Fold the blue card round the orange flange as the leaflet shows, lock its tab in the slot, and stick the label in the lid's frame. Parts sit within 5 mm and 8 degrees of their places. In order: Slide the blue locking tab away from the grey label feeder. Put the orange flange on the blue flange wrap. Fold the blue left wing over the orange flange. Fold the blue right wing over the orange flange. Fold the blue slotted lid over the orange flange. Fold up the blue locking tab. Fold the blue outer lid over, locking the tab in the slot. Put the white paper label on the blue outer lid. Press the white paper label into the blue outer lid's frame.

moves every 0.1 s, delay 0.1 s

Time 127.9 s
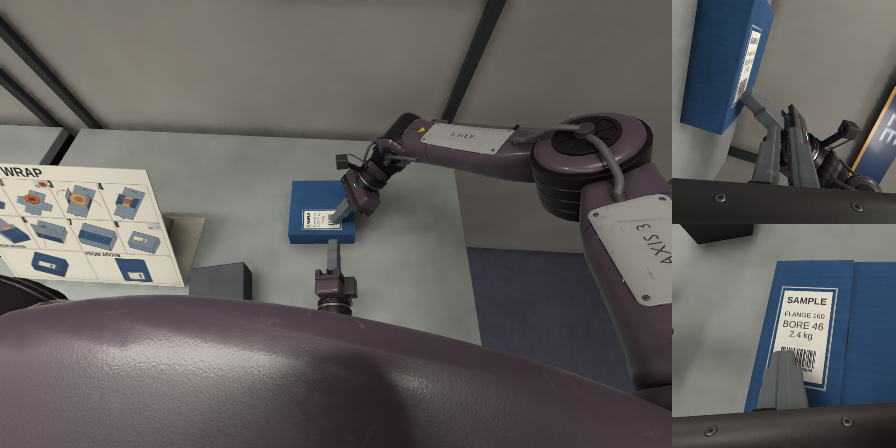C562 R501658341444577470476519595000e567560302 L500644321501506600476403506006e434615227 E512562

R508464503500500500540 L499500499500500500540
R511458506500500500540 L500500499500500500540
R514458507500500500540 L500501499500500500540
R512466506500500500540 L500501499501500500540
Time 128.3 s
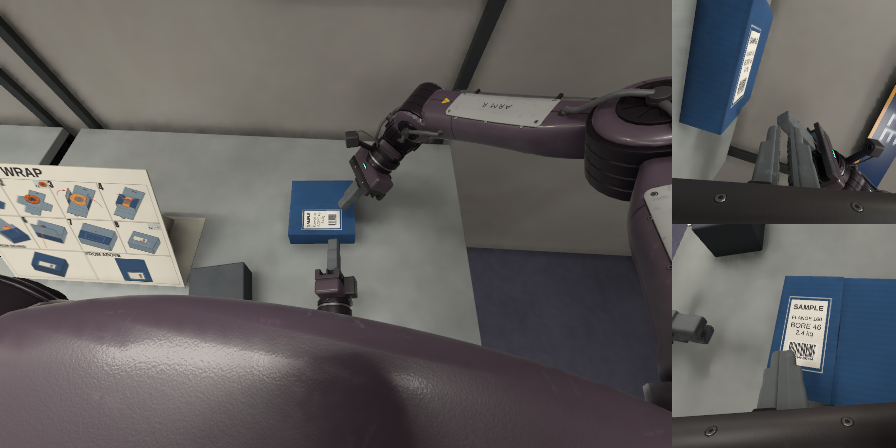C562 R505642344444578471476519595000e575550302 L500644321501506600476403506006e434615227 E512562

R508478503499500500540 L500501499501500500540
R503490501499499500540 L500501499500500500535
R501498500500499500536
R500501499500500500500
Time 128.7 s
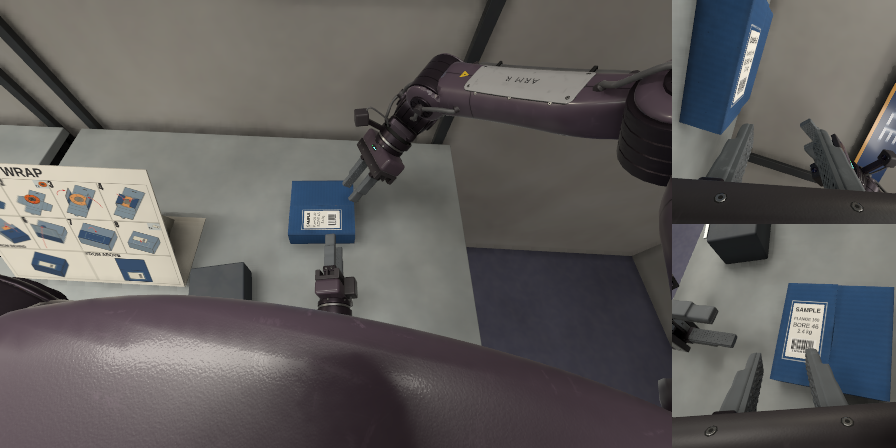C562 R508634345444577470475519595045e578543301 L500644321501505600476403506060e434615228 E512562

hold
hold
hold
hold
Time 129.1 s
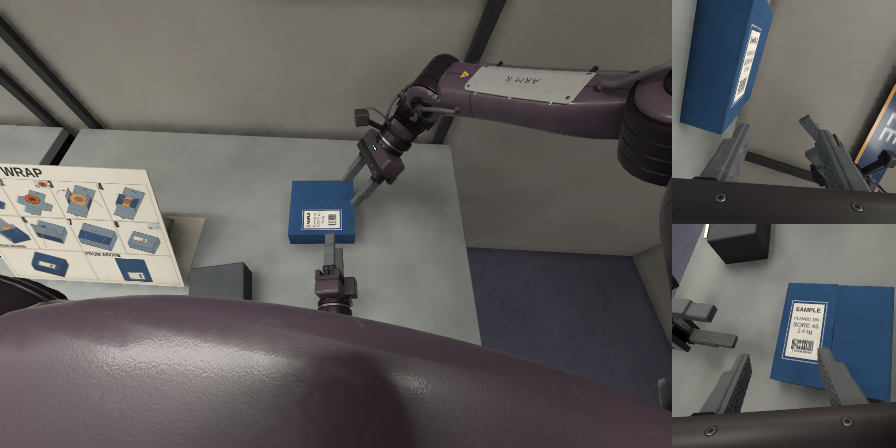C562 R508634345444577470476519595059e578543301 L500644321501506600476403506060e434615227 E512562

hold
hold
hold
hold
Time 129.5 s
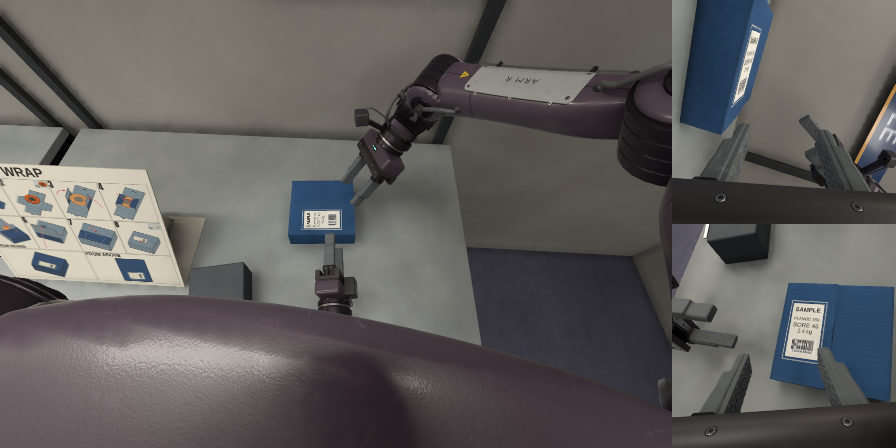C562 R508634345444577470476519595059e578543301 L500644321501506600476403506060e434615227 E512562

done
